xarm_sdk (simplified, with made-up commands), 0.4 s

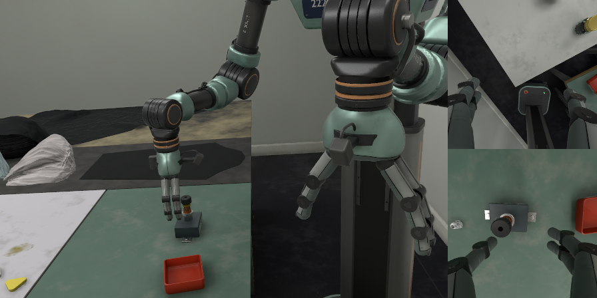R 384 -344 90, 0 0 -100, 78 63 0, 79, tips 0 -49 146, 12 47 147, -12 47 146. L 591 188 289, 0 0 -100, 0 -100 0, 126, tips 0 75 145, 12 -74 147, -12 -74 147. Camera 1042 343 557, -74 -58 -33, -59 80 -8
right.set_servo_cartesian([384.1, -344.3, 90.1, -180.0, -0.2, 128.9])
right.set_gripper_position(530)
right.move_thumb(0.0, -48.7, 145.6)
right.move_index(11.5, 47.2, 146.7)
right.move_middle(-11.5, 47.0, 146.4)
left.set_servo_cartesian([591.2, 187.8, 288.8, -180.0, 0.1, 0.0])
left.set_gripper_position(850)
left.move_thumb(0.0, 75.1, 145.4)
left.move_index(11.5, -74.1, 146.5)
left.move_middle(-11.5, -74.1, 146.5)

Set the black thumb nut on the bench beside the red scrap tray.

right.set_servo_cartesian([351.5, -343.0, 87.5, -179.9, -0.1, 128.9])
right.set_gripper_position(355)
right.move_thumb(0.0, -39.1, 138.1)
right.move_index(11.5, 27.8, 130.5)
right.move_middle(-11.5, 26.9, 130.5)
left.set_servo_cartesian([591.5, 188.6, 288.7, -180.0, 0.0, 0.0])
